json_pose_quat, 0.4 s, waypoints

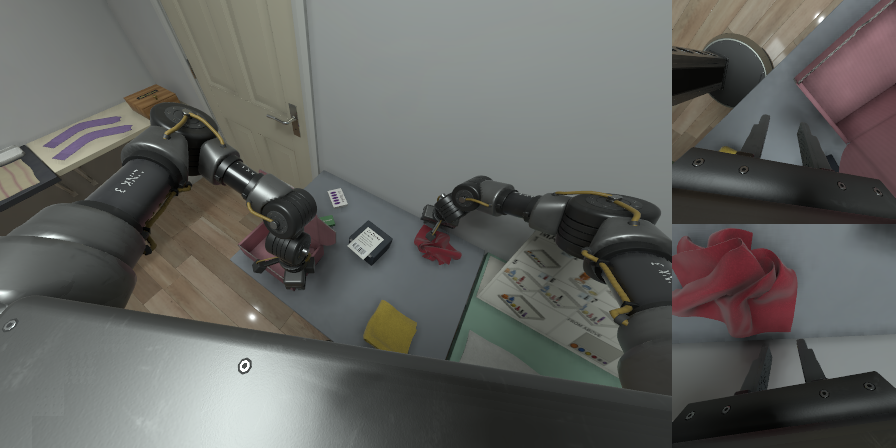R 646 -284 82, 39 -9 -91, 22 98 0, 36. L 334 140 159, 0 -1 -100, 99 14 0, 40. Base. Head 8 56. Camera 120 10 783, 55 8 -83, 14 -99 0
{"right": {"position": [0.646, -0.284, 0.082], "rotation": [0.205, 0.109, 0.972, -0.022], "gripper": 0.036}, "left": {"position": [0.334, 0.140, 0.159], "rotation": [0.001, 0.654, 0.756, -0.003], "gripper": 0.040}, "base": [0.000, 0.000, 0.000], "head": [0.141, 0.979]}

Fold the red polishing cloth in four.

{"right": {"position": [0.660, -0.285, 0.014], "rotation": [0.209, 0.109, 0.971, -0.024]}, "head": [0.139, 0.979]}
